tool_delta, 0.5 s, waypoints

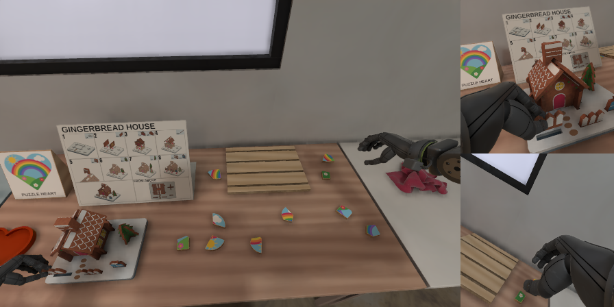R 381 401 378, -27 92 28, -3 -30 95, 29, tips 12 18 105, 18 61 106, 3 60 105, -10 61 102, -23 62 92. L -523 627 145, 55 82 14, 16 6 -98, 3, tips 13 -28 104, 18 -43 106, 4 -45 104, -10 -39 102, -23 -41 92. Base. Camera 704, 0 72 69, 100 0 0

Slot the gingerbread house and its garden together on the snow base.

R500500500t500500500m500500500r500500500l500500500 L492501512500499500497t503487495i500504498m500504498 B500500500
